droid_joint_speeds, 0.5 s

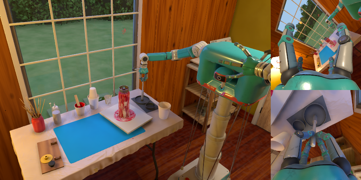R joints -20 59 24 86 63 -91 146, 218 -681 223, -1 1 -100, -97 -23 1, 6, tips 0 -15 122, 6 0 123, 0 5 122, -12 0 122. L joints 62 43 5 88 -53 89 -128, 430 200 756, -13 -99 -11, -98 14 -14, 126, tips 0 73 123, 73 0 123, 0 -73 123, -73 0 123. Torso joints 615. Base. Camera 1298 661 1101, -52 -70 -50, -81 58 3

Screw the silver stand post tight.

[0.03, -0.07, 0.07, 0.00, -0.07, -0.07, 0.51, 1.00, 0.000, 0.000, 0.000, 0.000, 0.000, 0.000, 0.000, 0.000, 0.000, 0.000, 0.000, 0.000, 0.00, 0.00, 0.00, 0.00, 0.00, 0.00, 0.00, 0.00, 0.000, 0.000, 0.000, 0.000, 0.000, 0.000, 0.000, 0.000, 0.000, 0.000, 0.000, 0.000, 0.000, 0.000, 0.000, 0.000]
